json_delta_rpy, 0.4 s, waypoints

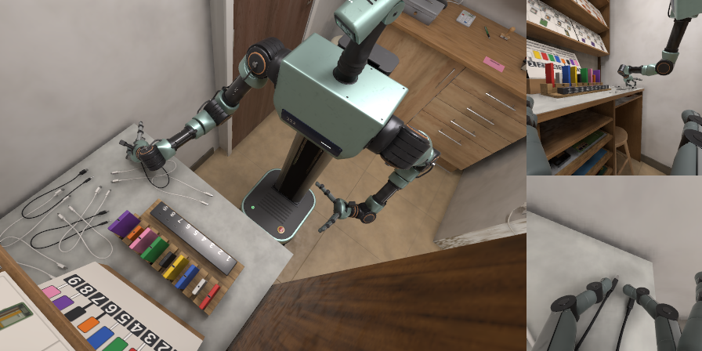R 465 -587 894, -4 -81 -58, -90 -22 36, 56, tips 0 -12 145, 12 103 128, -12 19 146. L 165 169 903, 56 -80 20, -81 -58 -5, 126, tips 0 96 132, 12 -103 128, -12 -103 128. Base. Camera 633 105 1848, -40 -18 -90, -61 78 12

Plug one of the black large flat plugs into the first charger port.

{"right": {"position": {"x": -2.8, "y": -4.8, "z": -14.8}, "rotation": {"roll": 0.1, "pitch": -0.1, "yaw": 0.1}, "grip": 0.45, "thumb": {"thumb_x": 0.0, "thumb_y": -0.1, "thumb_z": 0.0}, "index": {"index_x": 0.0, "index_y": 0.1, "index_z": -0.1}, "middle": {"middle_x": 0.0, "middle_y": -0.1, "middle_z": 0.1}}, "left": {"position": {"x": 0.0, "y": 0.1, "z": 0.0}, "thumb": {"thumb_x": 0.0, "thumb_y": -0.1, "thumb_z": 0.1}, "index": {"index_x": 0.0, "index_y": -0.1, "index_z": -0.1}, "middle": {"middle_x": 0.0, "middle_y": -0.1, "middle_z": -0.1}}}
